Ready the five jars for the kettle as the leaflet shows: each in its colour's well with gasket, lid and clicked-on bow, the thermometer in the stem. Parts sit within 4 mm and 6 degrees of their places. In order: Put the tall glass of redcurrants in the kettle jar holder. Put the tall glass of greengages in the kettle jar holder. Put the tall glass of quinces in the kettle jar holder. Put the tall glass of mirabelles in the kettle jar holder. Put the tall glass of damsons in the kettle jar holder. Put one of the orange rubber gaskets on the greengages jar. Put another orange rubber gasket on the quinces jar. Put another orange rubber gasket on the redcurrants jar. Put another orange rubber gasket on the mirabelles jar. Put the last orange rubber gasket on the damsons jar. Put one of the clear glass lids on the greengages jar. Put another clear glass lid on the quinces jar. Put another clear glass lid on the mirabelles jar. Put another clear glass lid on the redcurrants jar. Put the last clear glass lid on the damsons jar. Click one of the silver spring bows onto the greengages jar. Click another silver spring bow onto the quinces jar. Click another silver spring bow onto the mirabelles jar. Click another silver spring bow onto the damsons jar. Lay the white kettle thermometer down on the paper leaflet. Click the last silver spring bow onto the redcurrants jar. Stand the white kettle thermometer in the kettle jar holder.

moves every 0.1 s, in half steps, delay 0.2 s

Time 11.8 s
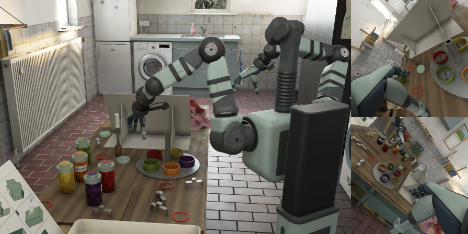C518 R575595631500600500403500524081t513490603i518589604m503590605r489590602e666557627 L463626586500600500553500415081t513510603i520411604m505411605r491467566e530540553

Lr501500495
L500496496t500497501i500506501m500503500
L493492491t500495501m500505500e496502505
L483494484m500505500e486506512
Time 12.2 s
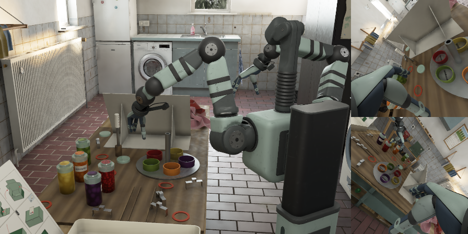C518 R575595631500600500403500524081t513490603i518589604m503590605r489590602e666557627 L463626586500600500553500415081t513510603i520412605m505411605r492467556e530540552

L468500472t500496501m500504500e471512518
L452508458t500493501i500503500e450520522
L439518449t500499500i500501500m500501500e430528523
L431522443m500501500e419532507
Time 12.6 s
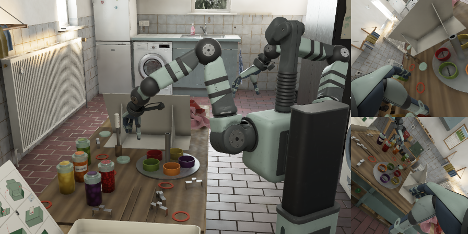C518 R575595631500600500403500524081t513490603i518589604m503590605r489590602e666557627 L456626580500600500553500415074t513504605i520418605m505416605r492467556e524543556

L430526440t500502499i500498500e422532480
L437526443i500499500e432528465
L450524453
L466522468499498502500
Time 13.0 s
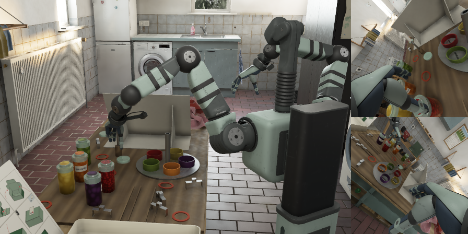C518 R575595631500600500403500524081t513490603i518589604m503590605r489590602e666557627 L441632568501600500553500415074t513504604i520417605m505417605r492467556e507549553

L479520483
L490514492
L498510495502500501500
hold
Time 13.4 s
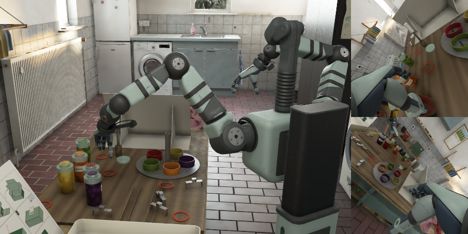C518 R575595631500600500403500524081t513490603i518589604m503590605r489590602e666557627 L435637563500600499554499416074t513504604i520417605m505417605r492467556e500553549

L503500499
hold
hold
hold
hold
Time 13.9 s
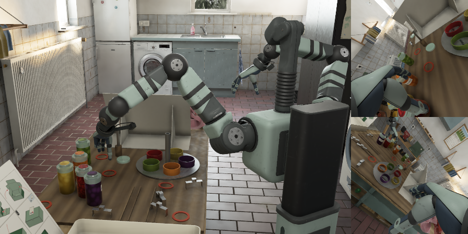C518 R575594631500600500403500524081t513490603i518589604m503590605r489590602e666557627 L435638563500600500554500416074t513504604i520417605m505417605r492467556e500553549

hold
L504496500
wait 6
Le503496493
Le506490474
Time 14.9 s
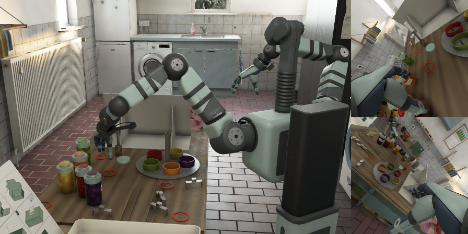C518 R575594631500600500403500524081t513490603i518589604m503590605r489590602e666557627 L435637563500600500554500416074t513504604i520417605m505417605r492467556e500553549

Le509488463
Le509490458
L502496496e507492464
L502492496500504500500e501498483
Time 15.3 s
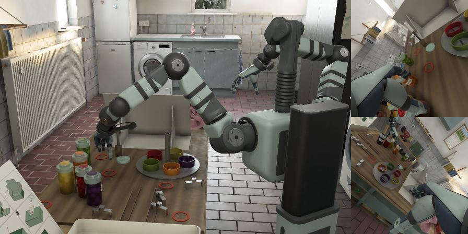C518 R575595631500600500403500524081t513490603i518589604m503590605r489590602e666557627 L435637563500600500554500416074t513504604i520417605m505417605r492467556e502551541

L499490497500510500500e494504498
L492488494499516502500
L486488492499522502500
L479488487500530500500
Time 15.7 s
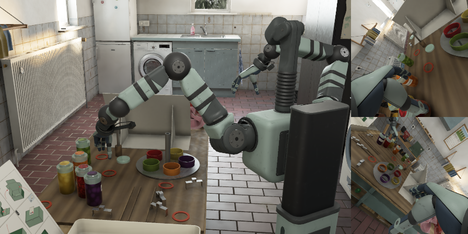C518 R575594631500600500403500524081t513490603i518589604m503590605r489590602e666557627 L435636562500600500549500413074t513504604i520417605m505417605r492467556e501552538

L475490483500534500500
L471492481500534500500
L470494483500536500500
L470496483500536500500
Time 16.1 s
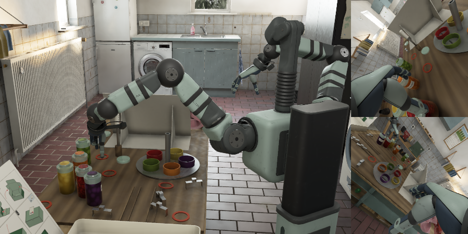C518 R575594631500600500403500524081t513490603i518589604m503590605r489590602e666557627 L429634559500600500528500404074t513504604i520417605m505417605r492467556e493559531

L471498481500536500500
L471500481499534502500
L473502482499530502500
L478504484500526500500
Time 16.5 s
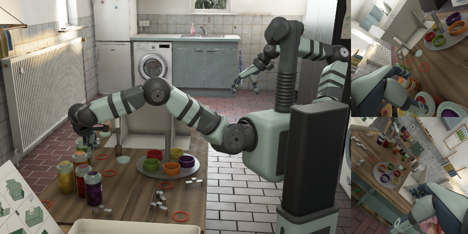C518 R575594631500600500403500524081t513490603i518589604m503590605r489590602e666557627 L422634556501600500500500400074t513504604i520417605m505417605r492467556e482574521

L486506488500520500500
L492508492499514502500
L497508497499510502500
L501506498500506500500
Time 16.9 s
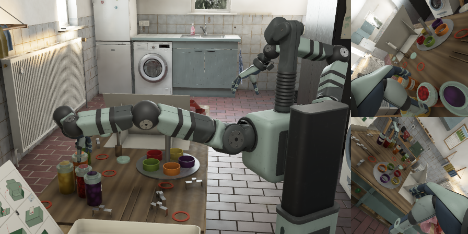C518 R575594631500600500403500524081t513490603i518589604m503590605r489590602e666557627 L417635553500600500482500402074t513504604i520417605m505417605r492467556e477587518

L502504496
L503502499
hold
hold
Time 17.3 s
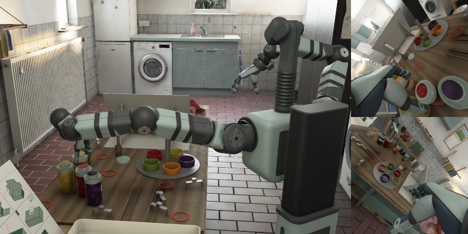C518 R575594631500600500403500524081t513490603i518589604m503590605r489590602e666557627 L416637553500600500478500402074t513504604i520417605m505417605r492467556e476589518

hold
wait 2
L504506500
L504516502
L505528504
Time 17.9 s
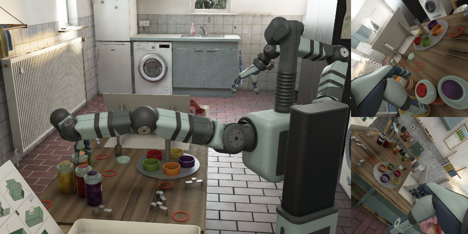C518 R575594631500600500403500524081t513490603i518589604m503590605r489590602e666557627 L416637553500600500478500402074t513504604i520417605m505417605r492467556e476589518

L506536507
L505536504
L504532500
L504526500
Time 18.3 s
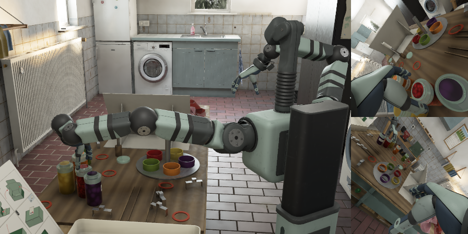C518 R575594631500600500403500524081t513490603i518589604m503590605r489590602e666557627 L417644554500600500478500402074t513504604i520417605m505417605r492467556e476591520

L503518499
L503512499
L503508499
hold
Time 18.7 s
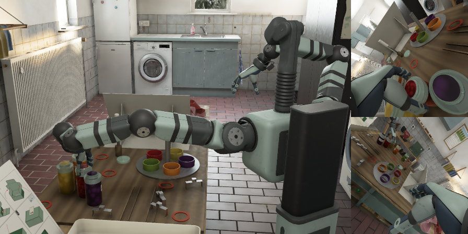C518 R575594631500600500403500524081t513490603i518589604m503590605r489590602e666557627 L417650554500600500478500402074t513504604i520417605m505417605r492467556e475592520

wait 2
Lt500495500i500503500m500504500
Lt500493500i500505500m500505500
Lm500505500
Lt500494500i500504500m500505500
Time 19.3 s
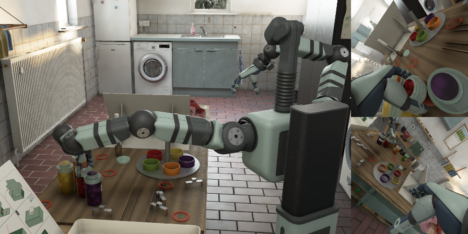C518 R575594631500600500403500524081t513490603i518589604m503590605r489590602e666557627 L417651554500600500478500402070t513502604i520419605m505419605r492467556e475593520

L504498500t500499500i500505500m500505500
Lm500505500
Li500505500m500505500
Li500505500m500505500
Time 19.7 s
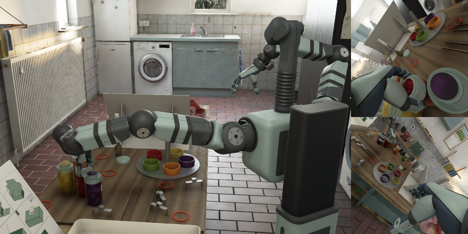C518 R575594631500600500403500524081t513490603i518589604m503590605r489590602e666557627 L417651554500600500478500402060t513498604i520425605m505425605r492467556e475592520

Li500505500m500505500
Li500505500m500505500
Li500505500m501500500
Lt500491501i500502500m500502500
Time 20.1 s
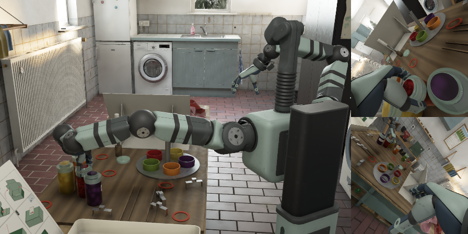C518 R575595631500600500403500524081t513490603i518589604m503590605r489590602e666557627 L417651554500600500478500402056t513499604i520432605m505431605r492467556e475592520

Lt500479499i500507499m500508498r500500498
Lt501468497i499512499m499513497
Lt501468496i499514498m499515496r500500497
Lt502468495i499515498m499516496
Lm500516496r500500498
Lr500500498
